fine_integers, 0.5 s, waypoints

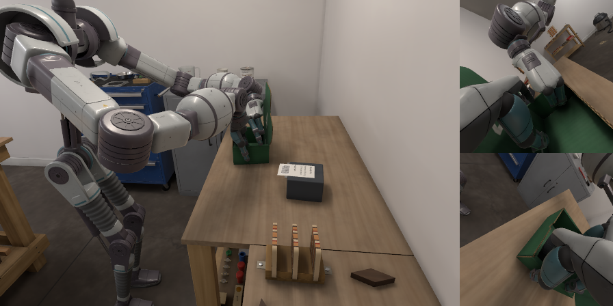R 641 -103 35, 29 -31 -91, -1 95 -32, 0, tips 23 45 152, 25 70 153, 9 56 78. L 697 -49 76, 19 -35 -92, 6 94 -35, 54, tips 22 -9 153, 20 -113 154, 9 -54 93. Base. Camera 584 -1106 559, -1 89 -45, 100 -2 -6
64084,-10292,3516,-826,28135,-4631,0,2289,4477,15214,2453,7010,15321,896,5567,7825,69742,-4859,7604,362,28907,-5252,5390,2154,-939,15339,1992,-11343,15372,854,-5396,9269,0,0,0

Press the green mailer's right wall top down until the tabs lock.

64216,-10139,3523,-821,28090,-4733,0,2289,4378,15214,2453,7119,15327,899,5628,7737,69753,-3383,9532,482,29307,-3795,4092,2154,-639,15339,2701,-8149,15378,855,-5398,9282,-7,-4,-6
